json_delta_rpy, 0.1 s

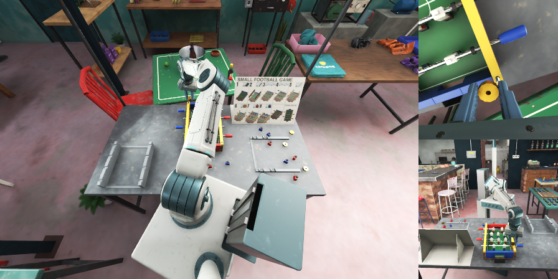R 373 -590 136, 0 0 -100, 99 14 0, 27. Base. Head -67 56. Camera -49 84 813, 22 -51 -83, -92 -39 0

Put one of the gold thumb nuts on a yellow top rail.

{"arm": {"position": {"x": 4.3, "y": -0.8, "z": -2.4}, "rotation": {"roll": -0.1, "pitch": -0.3, "yaw": 1.5}, "grip": 0.15}}
